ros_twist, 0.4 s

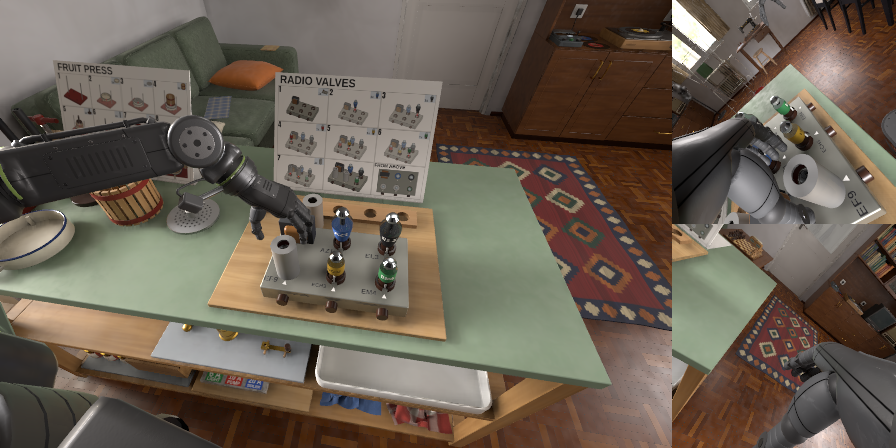R 347 -449 185, 0 0 -100, 100 0 0, 81, tips 13 -10 103, 18 89 104, 3 90 105, -11 90 102, -24 88 86. L 420 229 151, 0 0 -100, -26 96 0, 64, tips 13 -2 104, 18 -79 106, 3 -77 105, -11 -77 103, -23 -78 91. Base. Head 19 46. Camera 128 26 536, 66 23 -72, 33 -95 0

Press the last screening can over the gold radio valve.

right_twist: {linear: {x: 0.001, y: 0.000, z: 0.000}, angular: {x: 0.00, y: 0.00, z: 0.00}}
right_gripper: {position: 0.081}
right_thumb: {thumb_x: 0.000, thumb_y: 0.000, thumb_z: 0.000}
right_index: {index_x: 0.000, index_y: 0.000, index_z: 0.000}
right_middle: {middle_x: 0.000, middle_y: 0.000, middle_z: 0.000}
right_ring: {ring_x: 0.000, ring_y: 0.000, ring_z: 0.000}
right_little: {little_x: 0.000, little_y: 0.000, little_z: 0.000}
left_twist: {linear: {x: 0.199, y: 0.014, z: -0.009}, angular: {x: 0.00, y: 0.00, z: 0.00}}
left_gripper: {position: 0.063}
left_thumb: {thumb_x: 0.000, thumb_y: 0.000, thumb_z: 0.000}
left_index: {index_x: 0.000, index_y: 0.000, index_z: 0.000}
left_middle: {middle_x: 0.000, middle_y: 0.000, middle_z: 0.000}
left_ring: {ring_x: 0.000, ring_y: 0.000, ring_z: 0.000}
left_little: {little_x: 0.000, little_y: 0.000, little_z: 0.000}
cmd_vel: {linear: {x: 0.000, y: 0.000}, angular: {z: 0.000}}
head: {pan: 0.00, tilt: 0.00}
